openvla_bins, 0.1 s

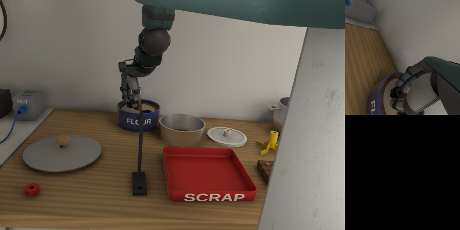R -127 -41 881, -5 91 42, -52 -39 77, 22, tips 15 27 124, 24 65 125, 6 65 125. Camera 384, 9 -93 -37

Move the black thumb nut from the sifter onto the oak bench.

128 128 128 128 128 128 21 128 128 128 128 128 128 128 128 128
